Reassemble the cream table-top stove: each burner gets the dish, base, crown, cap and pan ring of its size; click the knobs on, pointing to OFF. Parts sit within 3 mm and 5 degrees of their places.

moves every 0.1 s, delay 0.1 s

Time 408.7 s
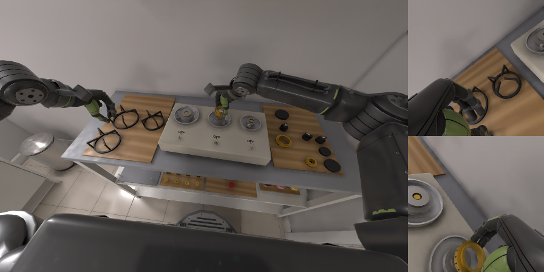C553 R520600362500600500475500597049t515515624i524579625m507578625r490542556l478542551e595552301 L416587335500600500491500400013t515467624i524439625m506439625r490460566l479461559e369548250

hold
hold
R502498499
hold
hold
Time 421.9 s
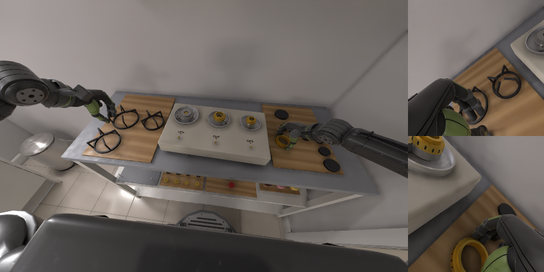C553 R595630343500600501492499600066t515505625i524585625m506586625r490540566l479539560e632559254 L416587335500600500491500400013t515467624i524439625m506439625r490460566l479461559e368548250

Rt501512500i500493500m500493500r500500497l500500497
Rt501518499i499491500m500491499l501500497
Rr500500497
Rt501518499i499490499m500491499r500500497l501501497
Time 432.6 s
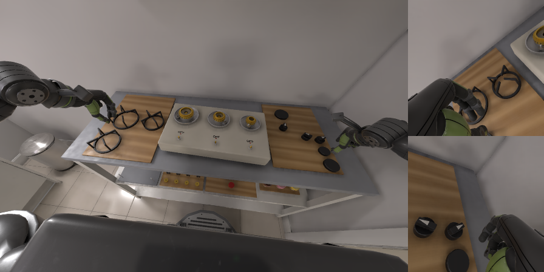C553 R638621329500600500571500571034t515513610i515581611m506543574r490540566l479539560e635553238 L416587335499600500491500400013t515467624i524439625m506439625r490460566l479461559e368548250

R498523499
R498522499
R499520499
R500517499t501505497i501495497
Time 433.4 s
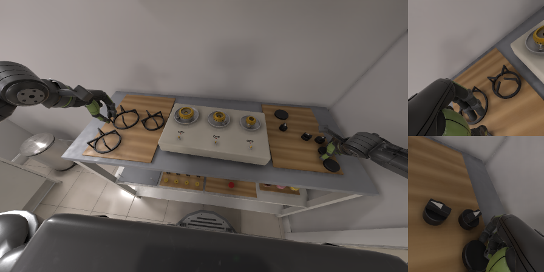C553 R637635329500600500571500570027t516518607i516577607m506543574r490540566l479539560e635557242 L416587335500600500491500400013t515467624i524439625m506439625r490460566l479461559e368548250

Rt500501500i500499500
Rt500504499i500497499m500500498r500500499l500500499
Rt501507499i501494499m500500497r500500497l500500497
Ri501493499m500500497l501500497
R499500499t501507499m500500497r500500497
R499493499m500500497r500500497l501501497
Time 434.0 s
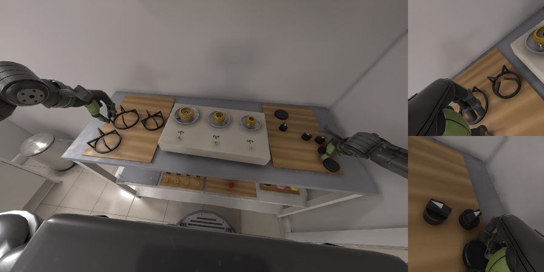C553 R637635329500600500571500570025t516519606i516575607m506543572r491540563l479539557e635557242 L416587335500600500491500400013t515467624i524439625m506439625r490460566l479461559e368548250

R499483499i501493499m500500497
R500465499m500500497r500500497
R498451500m500500497r499500497l500500498
R485447504
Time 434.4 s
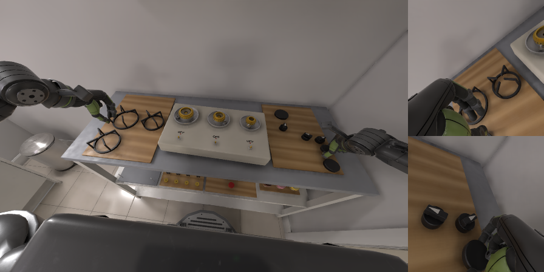C553 R637628328500600500571500570025t517520606i516575607m506543568r491540560l479540554e635555239 L415587335499600500491500400013t515467624i524439625m506439625r490460566l479461559e368548250

R469453510m500500497r500501498l500500498e499492511 Le500501500
R455463515e498494524
R446471519e495496536
R442478520m500501498r499501499l500501499
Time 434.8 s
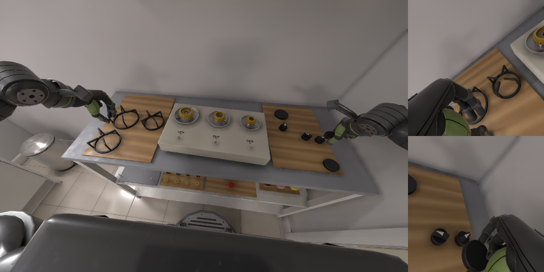C553 R625608333500600500571500570025t517520606i516575607m506544564r491540558l479540552e635552243 L415587336499600500491500400013t515467624i524439625m506439625r490460566l479461559e368548250

R442480520
R442483519
R441484519t500507498i501493498m500501500r500501499l500501499
R442487519e474494552
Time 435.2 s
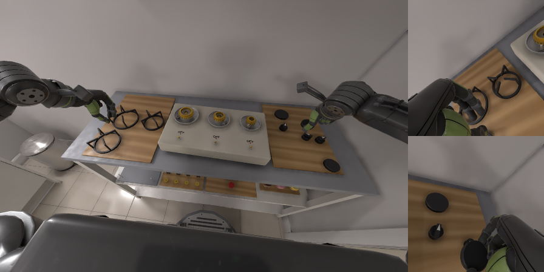C553 R600600341500600500571500570025t517520607i517575607m506544563r490541557l478541551e630551262 L416587335499600500491500400013t515467624i524439625m506439625r490460566l479461559e368548250

R441489519e469494550
R440491520e465495548
R441496519e460498546
R447503518e459500540
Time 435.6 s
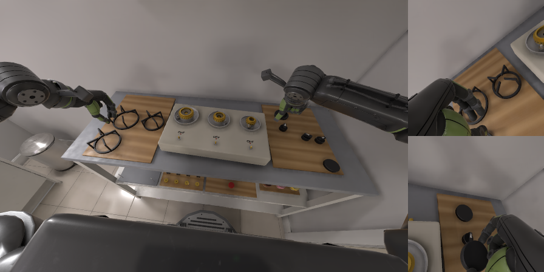C553 R574596350500600500571500570025t516520607i517575607m506545563r490542556l478542551e617549284 L416588335499600500491500400013t515467624i524439625m506439625r490460566l479461559e368548250

R455511515
R474516508
R491516502
R501510499
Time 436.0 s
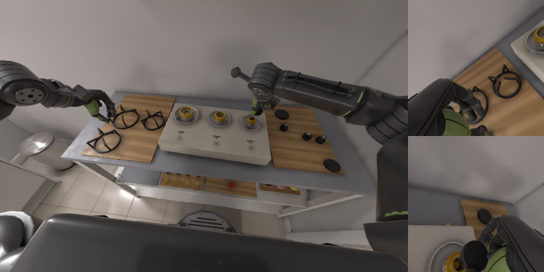C553 R556599356500600500571500570025t516520607i517575607m506545563r490542556l478542551e603550296 L416587335500600500491500400013t515467624i524439625m506439625r490460566l479461559e369548249

hold
hold
hold
hold
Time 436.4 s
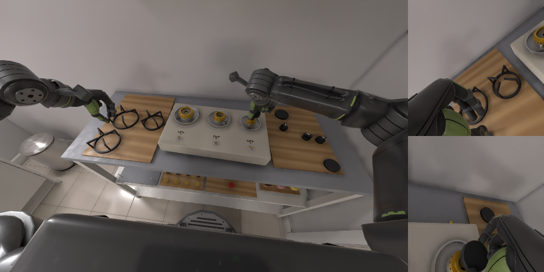C553 R555602356500600500571500570025t516520607i517575607m506545563r490542556l478542551e602552297 L416587335500600500491500400013t515467624i524439625m506439625r490460566l479461559e368548250

hold
R502499498
R503499498
hold
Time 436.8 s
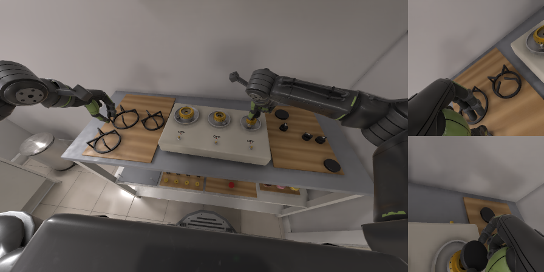C553 R556602356500600500571500570025t516520607i517575607m506545563r490542556l478542551e603552296 L416587335500600500491500400013t515467624i524439625m506439625r490460566l479461559e369548250

hold
hold
R499509497501500501500
R498519496503500502500
R499520496502500502500
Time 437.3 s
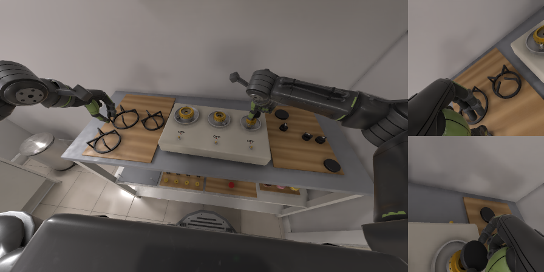C553 R556604356499600501571500570025t516520607i517575607m506545563r490542556l478542551e603553296 L416587335500600500491500400013t515467624i524439625m506439625r490460566l479461559e369548250

R500514498
R500509498
R501508499
hold
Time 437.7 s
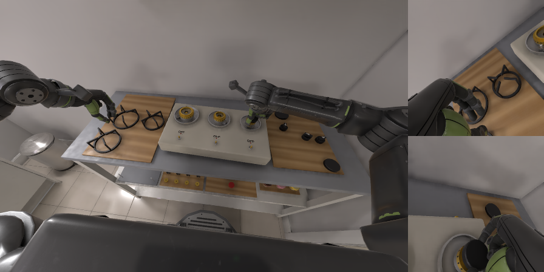C553 R555609356498600503571500570025t516520606i516576607m506545563r490542556l478542551e603557296 L416587335500600500491500400013t515467624i524439625m506439625r490460566l479461559e369548250

hold
R501498498
R501496498
hold
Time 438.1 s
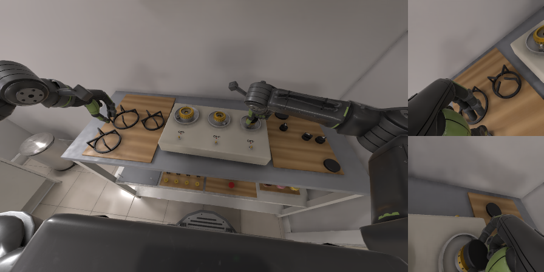C553 R555610356498600502571500570025t516520606i516575607m506545563r490542556l478542551e603557296 L416587335500600500491500400013t515467624i524439625m506439625r490460566l479461559e369548250

hold
R500499498
R500501498
R500502499
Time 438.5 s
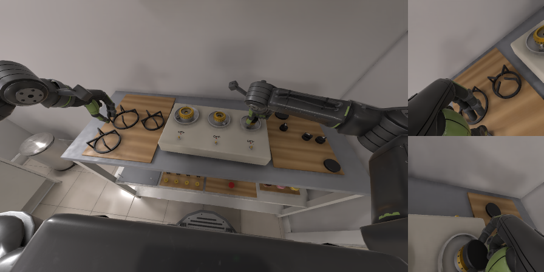C553 R555610355498600502571500570025t516520606i516575607m506545563r490542556l478542551e603557296 L416587335500600500491500400013t515467624i524439625m506439625r490460566l479461559e369548250

R501502499
R501502499
hold
hold
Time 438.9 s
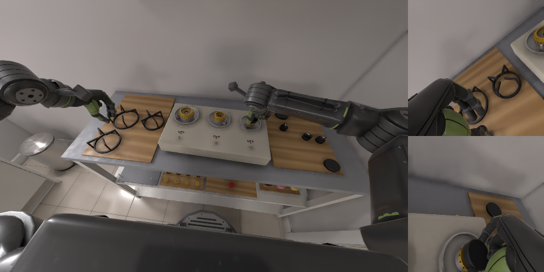C553 R555610355498600502571500570025t516520606i516575607m506545563r490542556l478542551e603557296 L416587335500600500491500400013t515467624i524439625m506439625r490460566l479461559e369548250

R501498499
R501496499
hold
hold
R500499498
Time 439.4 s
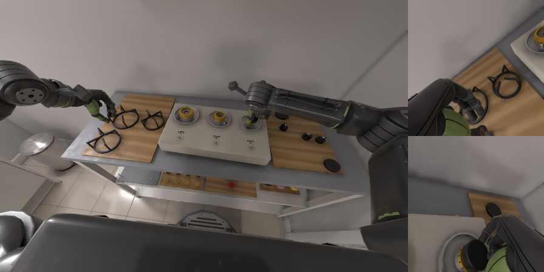C553 R555610355498600502571500570025t516520606i516575607m506545563r490542556l478542551e603557296 L416587335500600500491500400013t515467624i524439625m506439625r490460566l479461559e369548250

R500500498
R500502499
R501502499
hold
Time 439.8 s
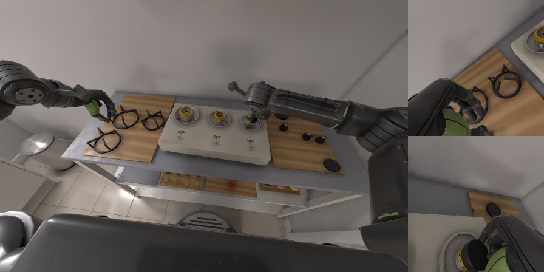C553 R554610355498600502571500570025t516520606i516575607m506545563r490542556l478542551e603557296 L416587335500600500491500400013t515467624i524439625m506439625r490460566l479461559e369548250

hold
Rt500503500i500496499
R501499499t499500500i500499500
Rt498498500i500502500
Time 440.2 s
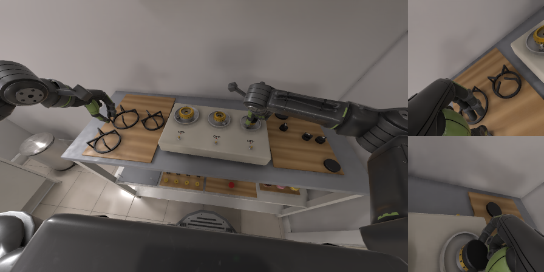C553 R555611355498600502571500570025t516520606i516575607m506545563r490542556l478542551e603557296 L416587335500600500491500400013t515467624i524439625m506439625r490460566l479461559e369548250

Rt499496502i499504502
hold
hold
R501493499m500500501r500500501l500500501e499495501
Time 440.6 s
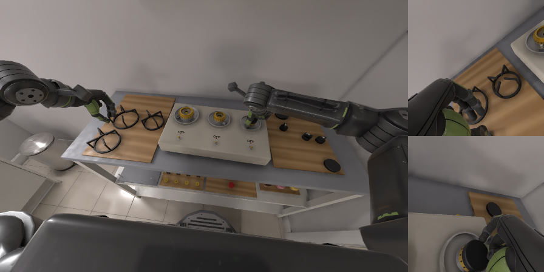C553 R555610355498600502571500570030t515517608i516579609m506545563r490542556l478542551e603557296 L416587335500600500491500400013t515467624i524439625m506439625r490460566l479461559e369548250

R501486499t501498501e500489501
R501476499m500499504r500500503l500499503
R501471498t500499500m500498507r500499504l500499503
R501473499m500498508l501498505
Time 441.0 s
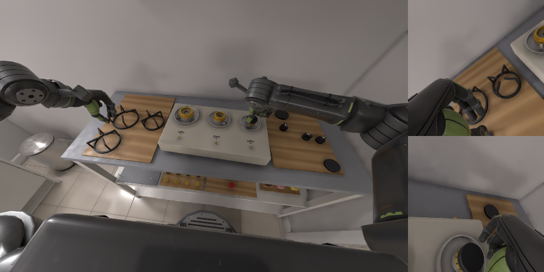C553 R555605355498600502571500570032t516515609i516579609m506545564r490542557l478541552e603554296 L416587335500600500491500400013t515467624i524439625m506439625r490460566l479461559e369548250

R501482499m500500506r500497504l500500503
R501491499m500500504r500498504l500500503
Rl500500502
hold
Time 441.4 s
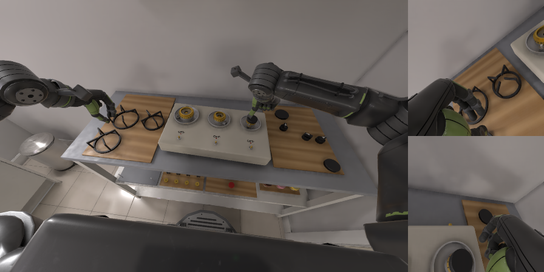C553 R555597355498600502571500570032t515515609i516579609m506543573r490539563l478540557e604550296 L416587335500600500491500400013t515467624i524439625m506439625r490460566l479461559e369548250

Rr500501502l501499502
Ri500501501
Rt501498504i500504506m500500505
Rt501491511i502512513m499502521
Rt501483514i504520514m499523542
Rt498478510i505519508m500555544
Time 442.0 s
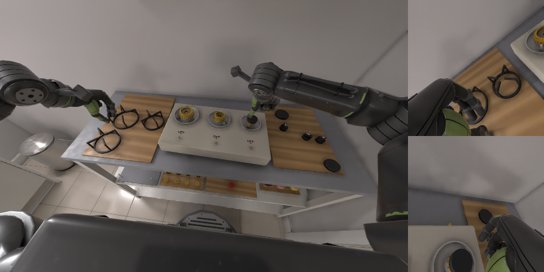C553 R555597355498600502571500570037t516512613i516585616m506542581r490540566l479539559e604550296 L416587335500600500491500400013t515467624i524439625m506439625r490460566l479461559e369548250

Rt500484504i506509503m501554529
Rt500490500i505504500m501537510
Rt500496499i503502499m501518500
hold
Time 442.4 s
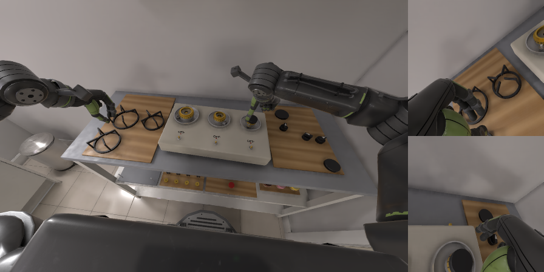C553 R555597355498600502571500570096t516490623i522604625m506598626r490540566l479539559e604550296 L416587335500600500491500400013t515467624i524439625m506439625r490460566l479461559e369548250

Rt499506501i500497501m500499499
R506496496500501500500t499517501i500490500m500489499
R514492492m500488500
R530494483500502500500t500506500i500492499m500488500
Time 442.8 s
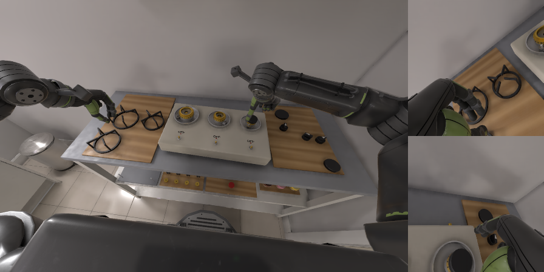C553 R555597355498600502571500570090t515495624i523599626m506600625r490540566l479539559e604550295 L416587335500600500491500400013t515467624i524439625m506439625r490460566l479461559e369548250

R547499474500503500500t500503500i501498499m500495500e535498467
R558504468500503499500t500503500i501500500m500499500
R560507466500503499500t500502500i500498500m500499500
R559511465499504500500
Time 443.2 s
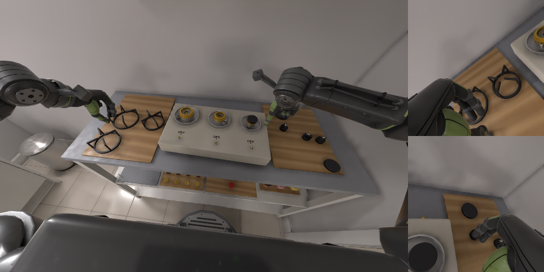C553 R573596345499600503574499567071t515504624i524591625m506591625r490540566l479539559e618550282 L416587335500600500491500400013t515467624i524439625m506439625r490460566l479461559e369548250

R559513466499504500500m500498500
R559514467499504499500i500499500
R558515467499504499500
R559517467499503499500
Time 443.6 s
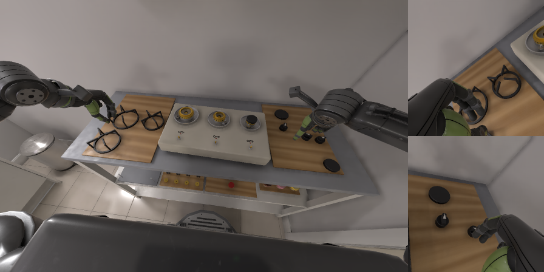C553 R598602331499600501578500563069t515505624i523589625m506589625r490540566l479539559e632552258 L416587335500600500491500400013t515467624i524439625m506439625r490460566l479461559e368548250

R558518467500503500500
R556519468500504500500
R552519470500504499500
R540515478500503499500
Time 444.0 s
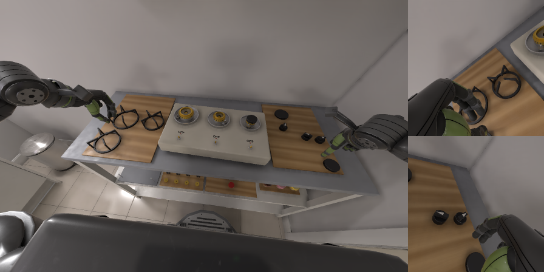C553 R624610317499600501581500559069t515505624i524589625m506589625r490540566l479539559e636551233 L416587335500600500491500400013t515467624i524439625m506439625r490460566l479461559e368548250

R527510486
R513505493
hold
hold
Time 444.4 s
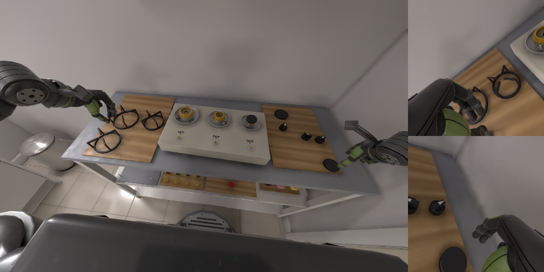C553 R636615311500600501582500557069t515505624i524589625m506589625r490540566l479539559e635550223 L415587335500600500491500400013t515467624i524439625m506439625r490460566l479461559e368548250

hold
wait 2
R498499500
hold
hold
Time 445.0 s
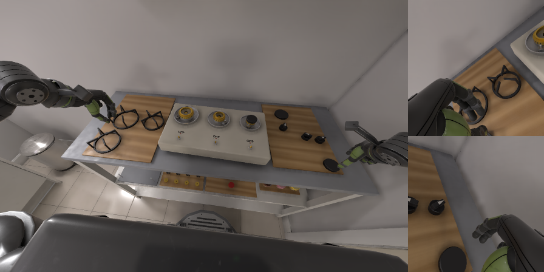C553 R636616311500600501582500557069t515505624i524589625m506589625r490540566l479539559e635550223 L416587335500600500491500400013t515467624i524439625m506439625r490460566l479461559e368548250

R500500500
hold
R500500500
R499508501
R498519503
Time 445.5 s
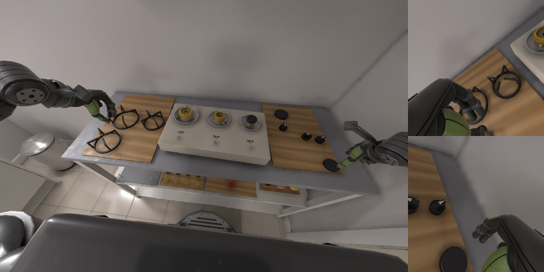C553 R636616311500600501582499557069t515505624i524589625m506589625r490540566l479539559e635550224 L416587335500600500491500400013t515467624i524439625m506439625r490460566l479461559e368548250

R498525503
R498525503t500502500i500498500m500498500
R499523501t500505500
R499519500t500502500
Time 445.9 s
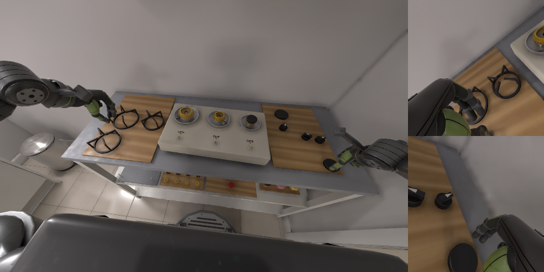C553 R635625312500600500582500557069t515505624i524589625m506589625r490540566l479539559e636551228 L416587335500600500491500400013t515467624i524439625m506439625r490460566l479461559e368548250

R500511500
hold
Rt500499500
hold
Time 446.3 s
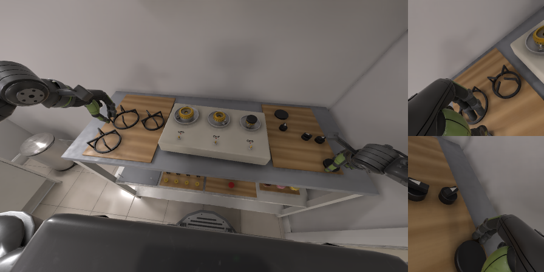C553 R636630313501600501582499557064t515508624i524587625m506587625r490540566l479539559e636552230 L416587336500600500491500400013t515467624i524439625m506439625r490460566l479461559e368548251

Rt500503500i500496500m500497501
R499503499t500505500i500489500m500489500
R499504499
R499504499499500501500t500506500i500495500m500495500
Ri500502500m500496500
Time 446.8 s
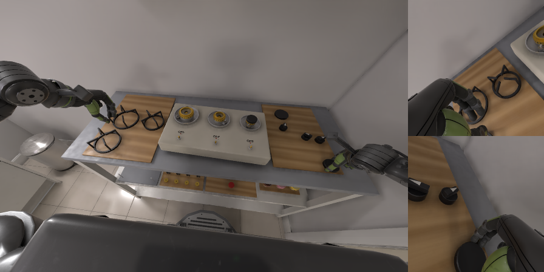C553 R636630313501600501582499557054t514509624i524578625m506579625r490540566l479539559e636552230 L416587336500600500491500400013t515467624i524439625m506439625r490460566l479461559e368548251

Rt501506500i500498500m500498500
Rt501512499i500494499m500495499r500501498l500500498
Rt502518499i499490499m500492499r500500497
Rl501500497
Rt502519498i499490499m500491499r500500497
R501497499r500500497l501501498
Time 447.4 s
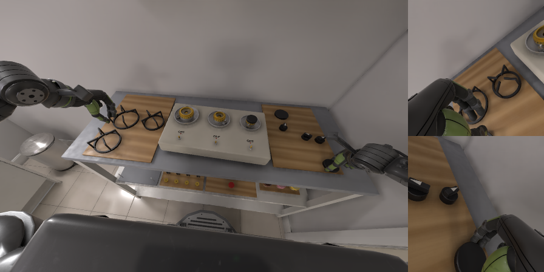C553 R636630313500600501582499557051t514511624i524577625m506578625r490540563l479539557e636552230 L416587336500600500491500400013t515467624i524439625m506439625r490460566l479461559e368548251

R500489499l500500498
R491476504500499500500t501519498m500491498r500500497l500500498
R477465509500496500500
R463462514500494499500r500501497l500501498
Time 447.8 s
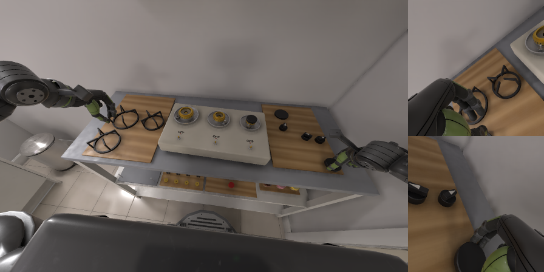C553 R634626313500600500582500557051t515511624i524577625m506578625r490540560l479540555e635552229 L415587335499600500491500400013t515467624i524439625m506439625r490460566l479461559e368548250

R453467518500494499500
R448472521500493500500e499500535 Le500501500
R447475522500493500500r499501499l500501498
R446476522500493500500
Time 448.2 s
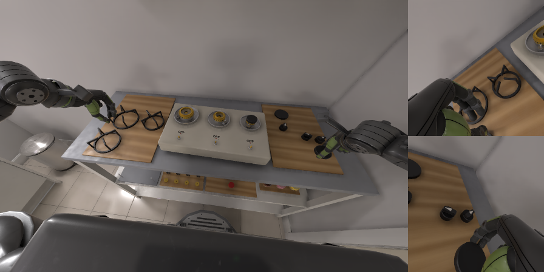C553 R615612320500600500576499565051t515511624i524577625m506578625r490541557l479541553e636552239 L416587335500600500491500400013t515467624i524439625m506439625r490460566l479461559e368548250

R446479521499493501500
R445479522500493501500r500501499
R445481522500493500500e481495553
R444483522500492500500e476493553
